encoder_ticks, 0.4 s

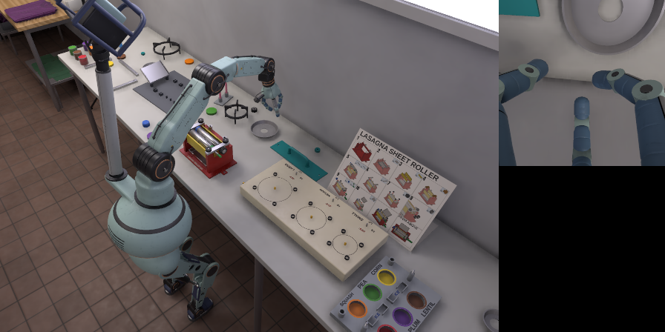R joints -4 41 61 -11 59 -48, 667 6 135, 20 -14 -97, 55 83 0, 43, tips 0 -47 147, 18 10 146, -18 10 147. Torso joints 261. Base. Camera -540 -1014 1250, 51 51 -69, 70 -71 0
2004,2511,2738,1925,2721,1503,43,0,-47,147,18,10,146,-18,10,147,261,0,0,2048

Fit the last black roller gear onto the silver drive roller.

2002,2512,2737,1924,2721,1505,44,0,-47,147,19,10,146,-18,11,147,261,2,30,2048
